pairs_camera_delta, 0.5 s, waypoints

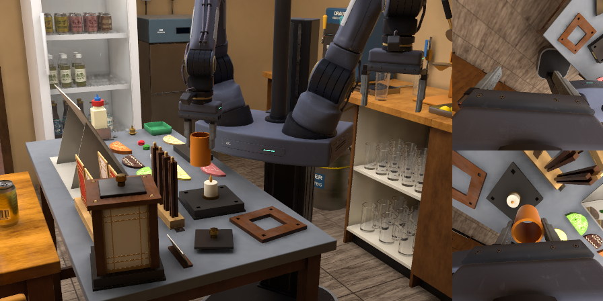R -72 -21 1404, -2 95 32, -95 -11 28, 57. L 377 -108 1146, -1 95 31, -88 -15 46, 110. Base. Camera 584, 1 -95 -31

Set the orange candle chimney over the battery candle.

R: position x=+32 y=+22 z=-37 rotation rx=+0.0 ry=+0.5 rz=-1.1 grip=-11 | L: position x=+0 y=+0 z=+0 rotation rx=-0.1 ry=+0.0 rz=+0.1 | base forward=+0 left=+0 turn_left=+0.0
